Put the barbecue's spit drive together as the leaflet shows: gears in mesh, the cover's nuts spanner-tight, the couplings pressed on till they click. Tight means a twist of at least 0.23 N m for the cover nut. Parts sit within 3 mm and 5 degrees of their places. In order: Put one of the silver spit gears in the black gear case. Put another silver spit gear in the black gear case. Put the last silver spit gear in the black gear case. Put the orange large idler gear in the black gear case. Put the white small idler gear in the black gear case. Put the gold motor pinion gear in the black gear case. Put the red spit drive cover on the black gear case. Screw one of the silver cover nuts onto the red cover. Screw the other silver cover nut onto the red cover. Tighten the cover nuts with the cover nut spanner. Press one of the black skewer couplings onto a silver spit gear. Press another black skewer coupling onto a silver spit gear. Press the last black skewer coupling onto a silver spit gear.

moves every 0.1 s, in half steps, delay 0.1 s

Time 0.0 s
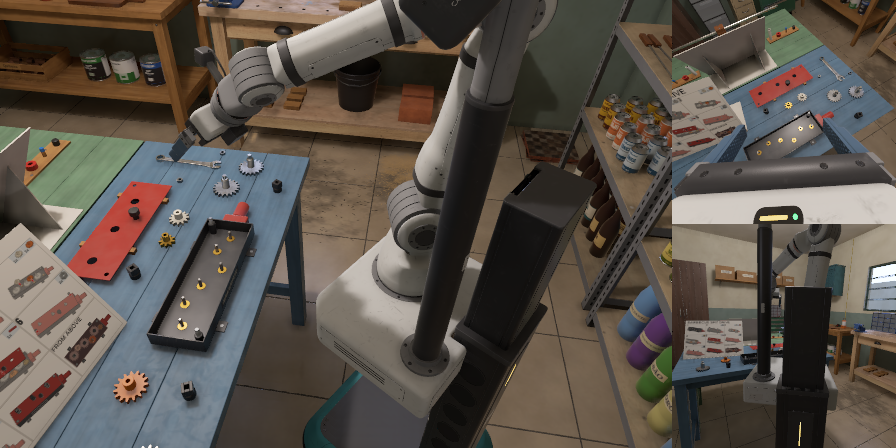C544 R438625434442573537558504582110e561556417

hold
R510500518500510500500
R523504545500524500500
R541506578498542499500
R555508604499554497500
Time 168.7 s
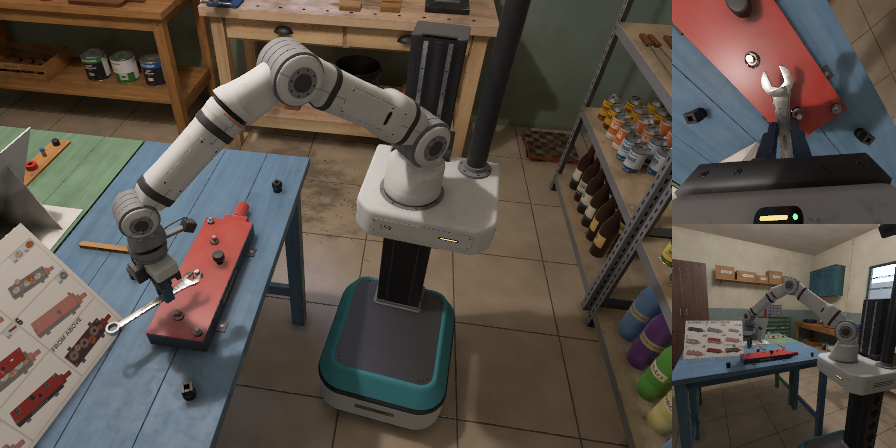C544 R412703411499600499570500429018e481593450

R485498618502508501500
R485498618500508500500
R485498618500510500500
R483498617500508500500
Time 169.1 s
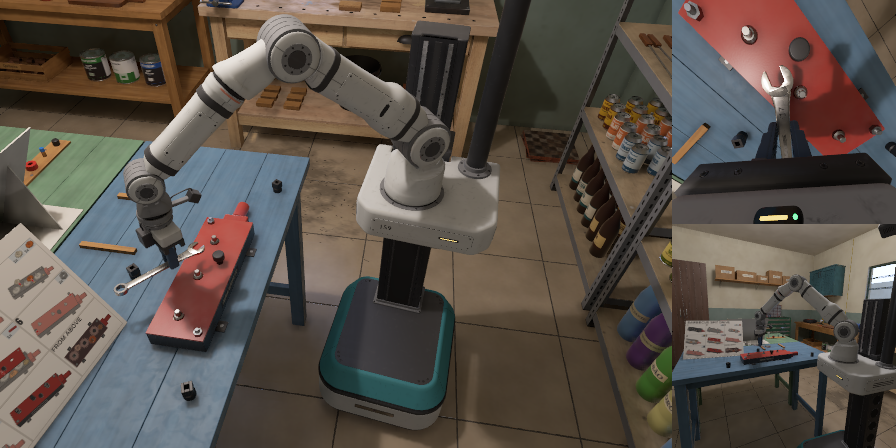C544 R409703435500600500566500425018e480589462

R485502614502508501500
R488514601502508501500
R489526581
R493540548
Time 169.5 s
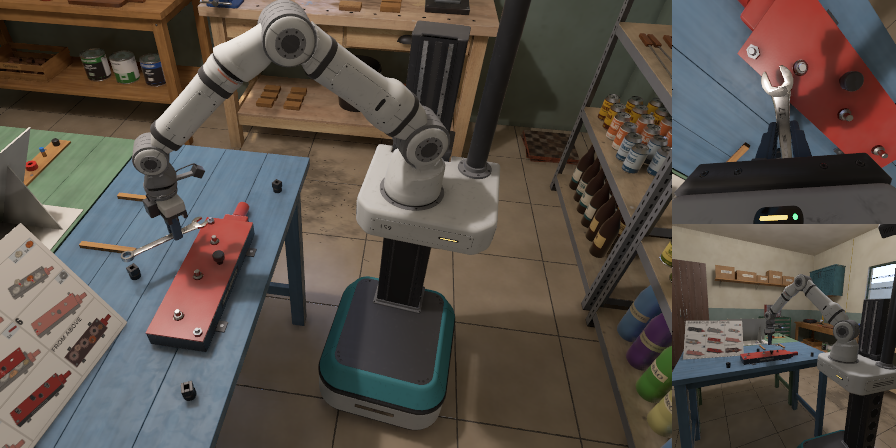C544 R406704456499600500562501421018e477589472

R496542521500502500500
R500530504
hold
hold
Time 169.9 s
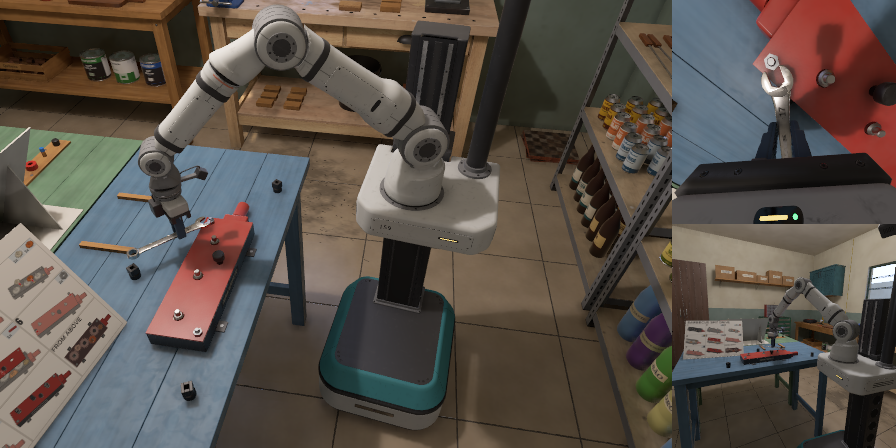C544 R405711461500600500561500421018e475592473

hold
hold
R501502498
R501506498
R502508497501498498500
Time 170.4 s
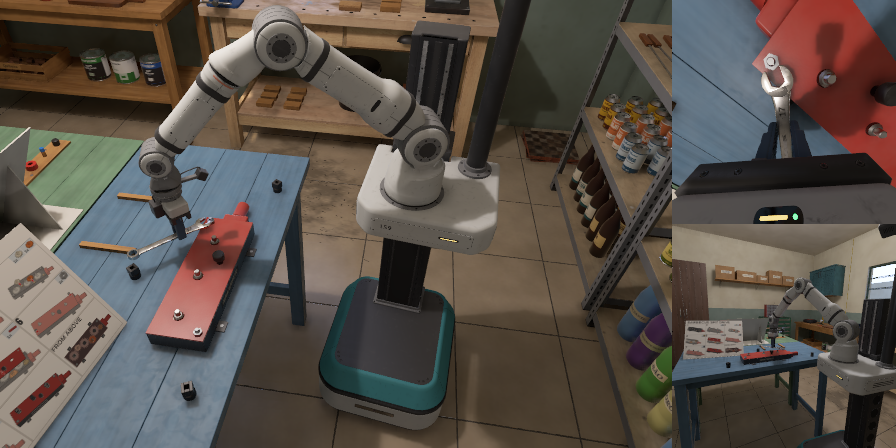C544 R405712460499600500561501421018e475592473

R502510497
R503506499
R505502503
R506498506
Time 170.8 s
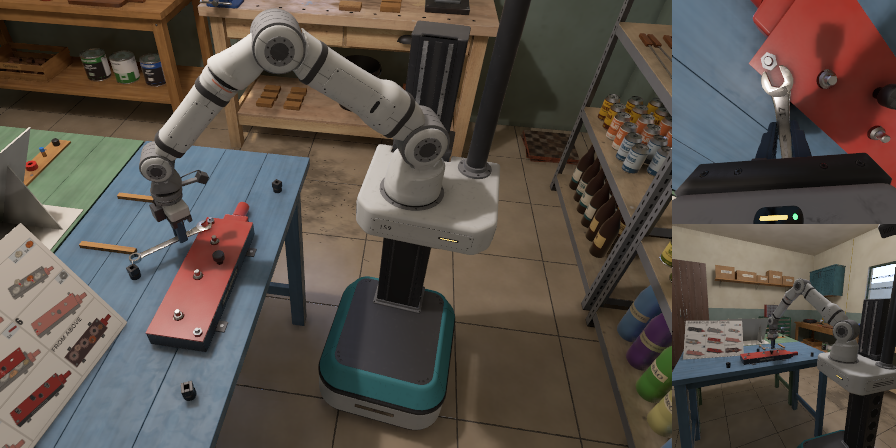C544 R406713460500600501562500421018e474593473

R503498507
R498500506
R497500508501502498500
R497498508500506500500
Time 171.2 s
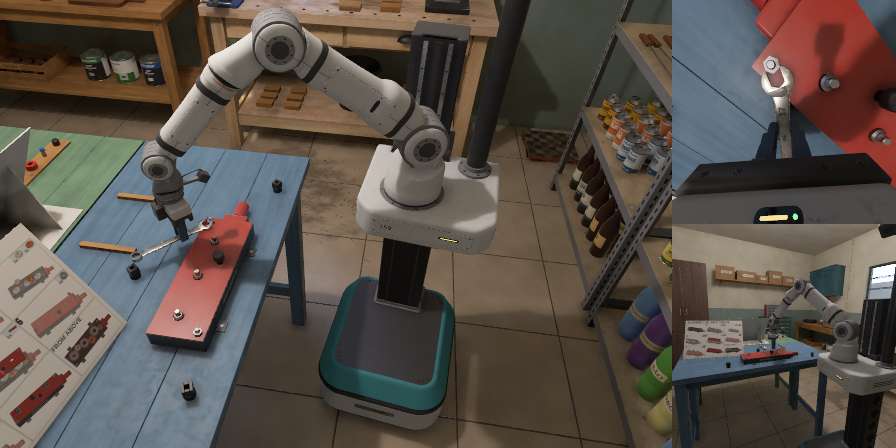C544 R406714461501600501561500421018e474593473

R495498511500510500500
R496498514500512500500
R499498513500512500500
R501498513500510500500
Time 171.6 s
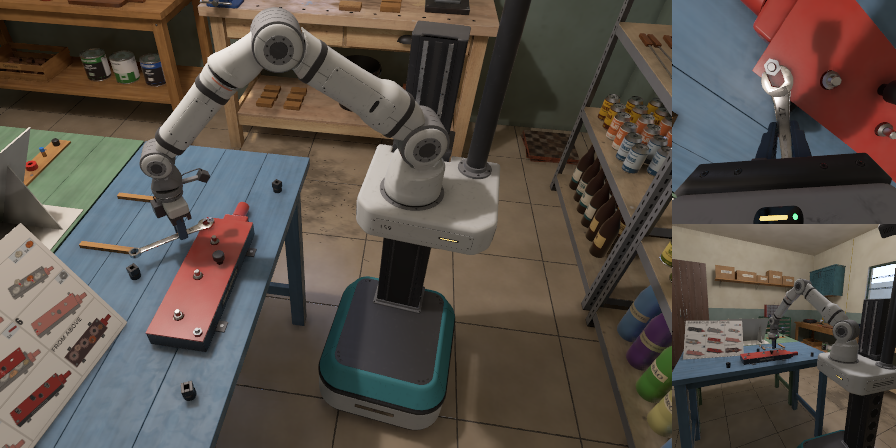C544 R405713463501600500554500416018e474593475

R504498512502508501500
R507498511500506500500
R506498509
R507498507500500500500
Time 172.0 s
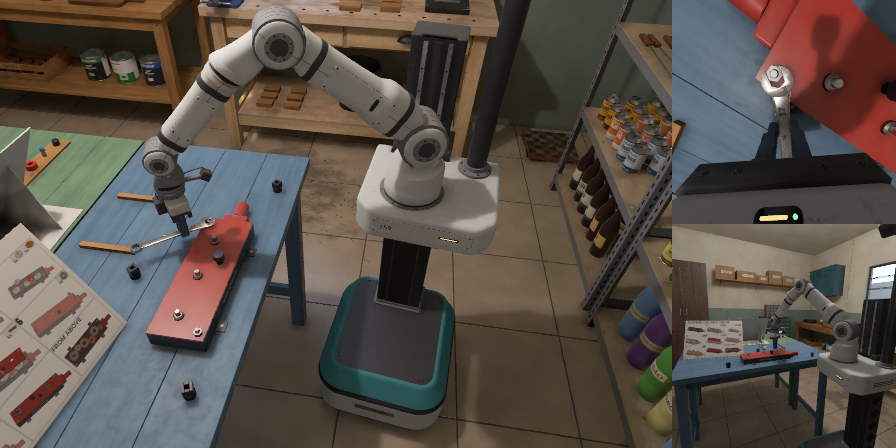C544 R406713466501600500550500413018e474592476

hold
R502500501
hold
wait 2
R499498502500506500500
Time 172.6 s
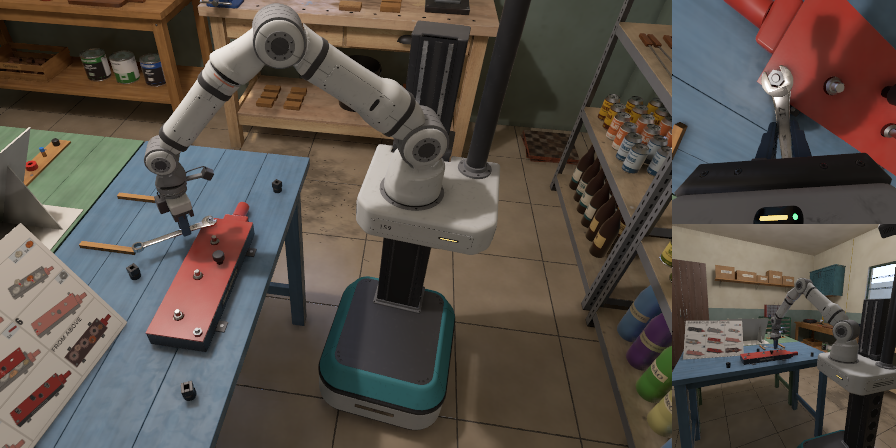C544 R407713466501600501550500414018e474592476

R497498505500512500500
R496500510500516500500
R496500510500518500500
R496500510500518500500
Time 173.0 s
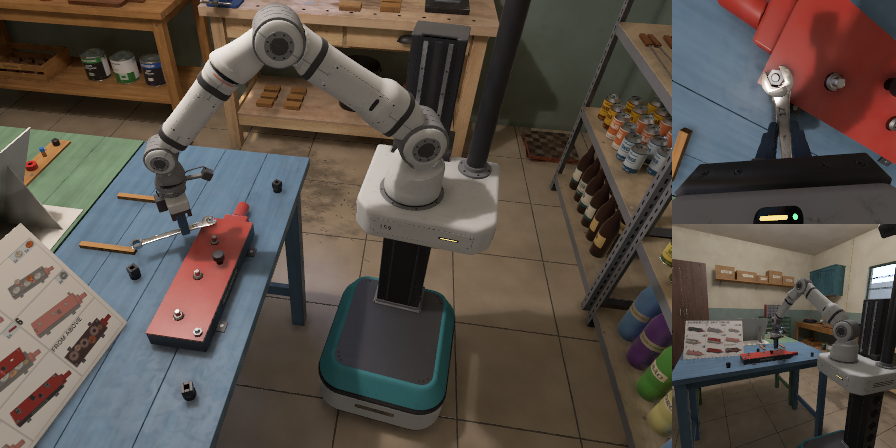C544 R406713467501600500542500409018e474592477

R496498510500518500500
R497498512500518500500
R497498512500518500500
R497498512500520500500
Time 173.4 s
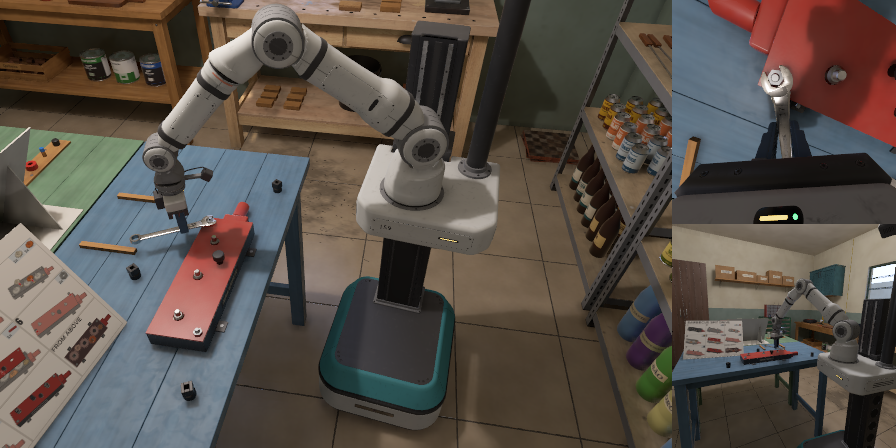C544 R405713469501600500531500405018e473593478

R497498512500518500500
R497498512500518500500
R499498513500520500500
R498498511500516500500
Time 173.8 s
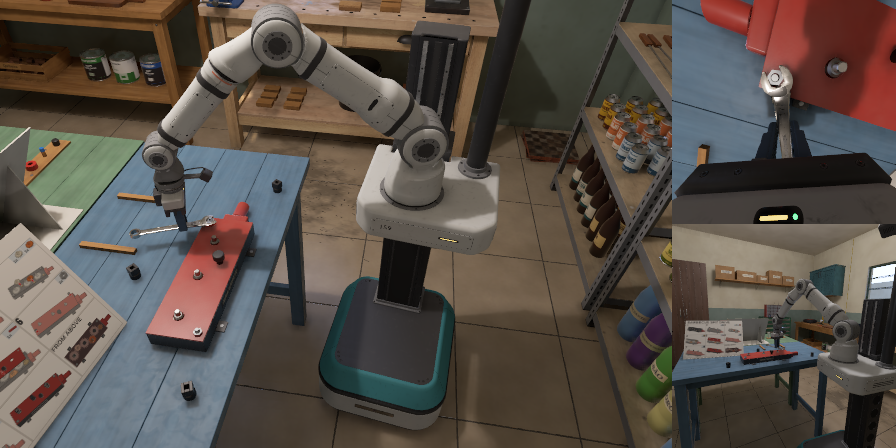C544 R404713471501600500520500402018e473593479

hold
hold
R503498499500496500500
R502498494500488500500
R496498491500488500500
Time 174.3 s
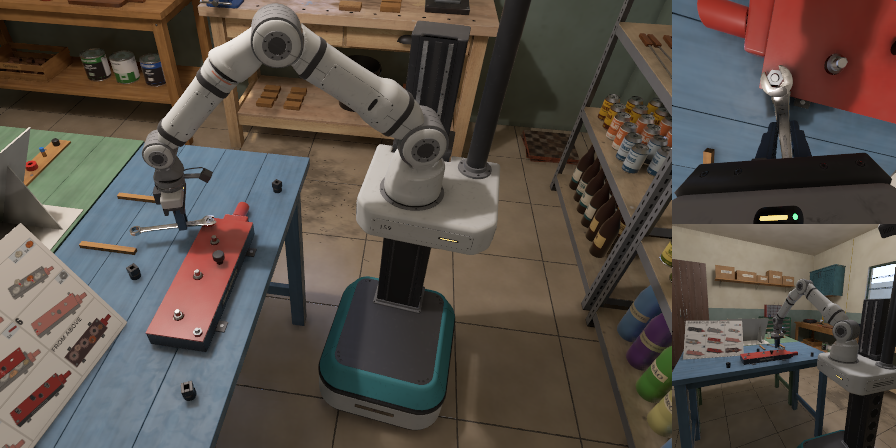C544 R404713471501600500519500402018e473593479

R488496490
R483496489
R482496491
R482496491
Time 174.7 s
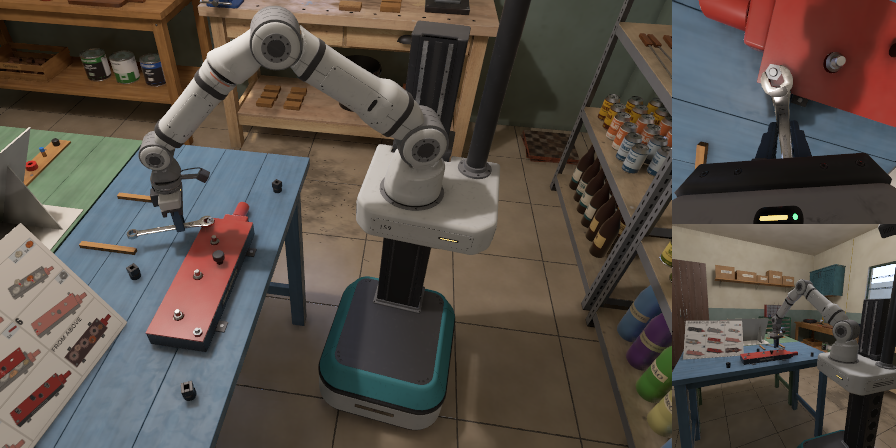C544 R402713469501600500523500403018e472594478

R484494492
R488474497
R496454507
R497448538502506501500
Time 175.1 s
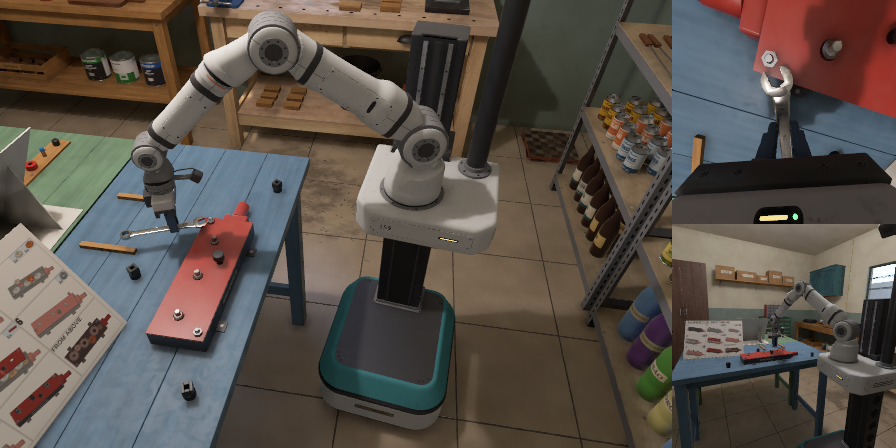C544 R399710468501600500523500403018e473594477

R496460573500512500500
R495478601500514500500
R493492612500516500500
R494500614500516500500
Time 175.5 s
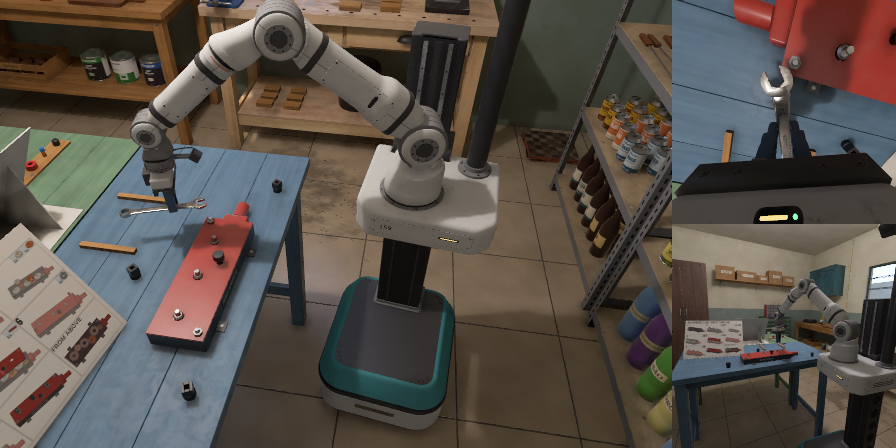C544 R399703483501600500516500401018e474591487

R493504616500516500500
R496504616500516500500
R494504614502516501500
R492502613502516501500
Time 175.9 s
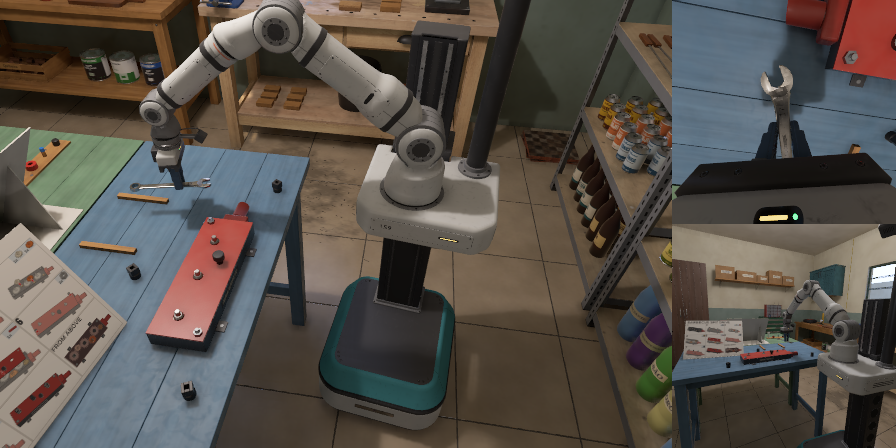C544 R397704506501600499505499400018e473594498

R494504614502516501500
R494502614500518500500
R494502614500518500500
R492504613500516500500
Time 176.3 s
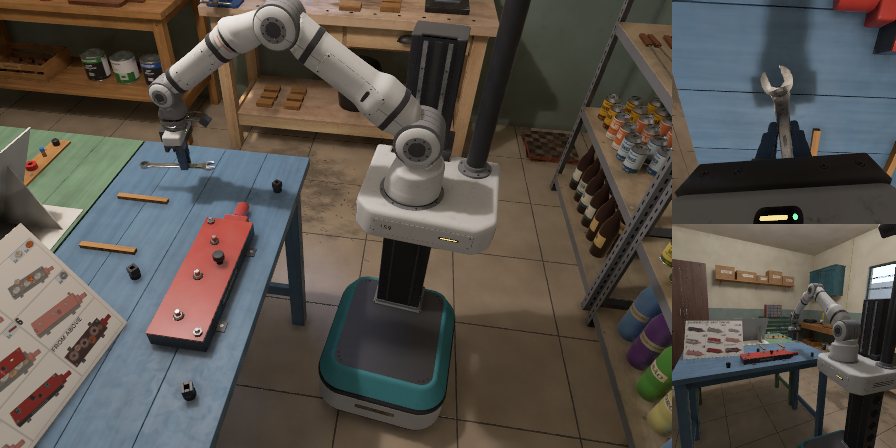C544 R396705529501600500493500400018e472599510

R493508612502514501500
R496520597502514501500
R497536576502512501500
R497552546
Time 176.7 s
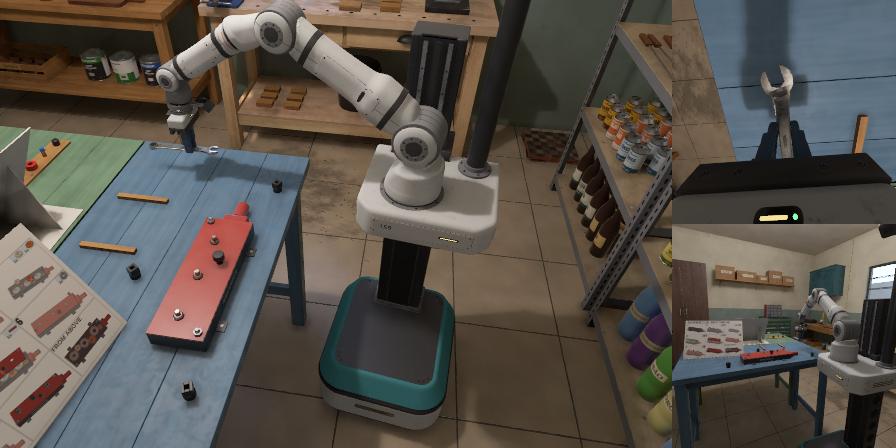C544 R395708550501600500483500402018e471607521

R498560522
R500558504
R500550500
R498528499
